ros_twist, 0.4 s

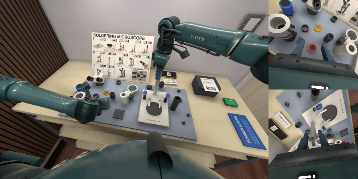R 531 -38 1026, -2 -1 -100, -95 30 2, 35. L 397 240 917, 67 24 -71, 34 -94 0, 56. Base. Head 10 46. Camera 109 14 1343, 68 12 -72, 17 -99 0

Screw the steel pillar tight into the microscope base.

right_twist: {linear: {x: 0.000, y: -0.002, z: 0.000}, angular: {x: -0.01, y: 0.00, z: 0.18}}
right_gripper: {position: 0.035}
left_twist: {linear: {x: 0.000, y: 0.000, z: 0.000}, angular: {x: 0.00, y: 0.00, z: 0.00}}
left_gripper: {position: 0.056}
cmd_vel: {linear: {x: 0.000, y: 0.000}, angular: {z: 0.000}}
head: {pan: 0.00, tilt: 0.00}
